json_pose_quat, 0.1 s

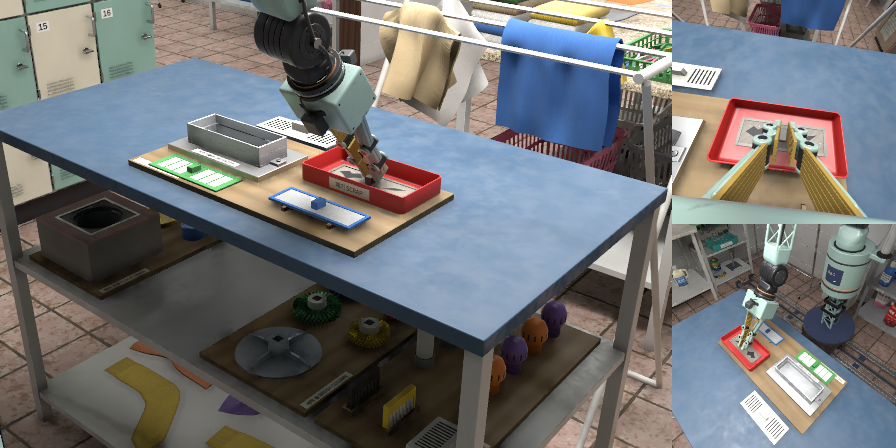R 930 73 54, 59 0 -81, 0 -100 0, 13. Camera -170 -772 645, 68 57 -45, 65 -76 0
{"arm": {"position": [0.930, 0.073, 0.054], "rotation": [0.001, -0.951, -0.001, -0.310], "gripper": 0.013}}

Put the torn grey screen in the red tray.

{"arm": {"position": [0.929, 0.073, 0.051], "rotation": [0.000, -0.951, -0.001, -0.309], "gripper": 0.000}}
